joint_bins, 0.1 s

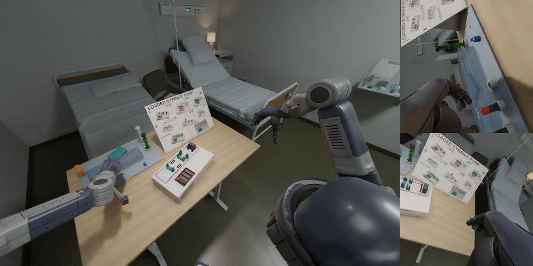R joints 91 70 -46 106 77 -99 1, 381 -450 1159, 0 0 -100, 100 0 0, 96, tips 15 -12 123, 21 106 124, 4 106 125, -13 107 122, -28 104 102. L joints 34 79 -118 86 3 -53 39, 641 189 946, 58 59 -56, -71 70 0, 37, tips 15 -21 125, 24 -73 126, 6 -73 126, -10 -40 66, -21 -39 60. Torso joints 643. Base. Head -26 40. Camera 110 -38 1513, 68 -33 -65, -44 -90 0

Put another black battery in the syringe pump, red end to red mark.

128 128 128 128 128 128 128 255 128 128 128 128 128 128 128 128 128 128 128 128 128 128 128 128 128 128 127 128 129 128 99 128 128 128 128 128 128 128 128 128 128 128 128 128 128 128 128 128 128 128 128 128
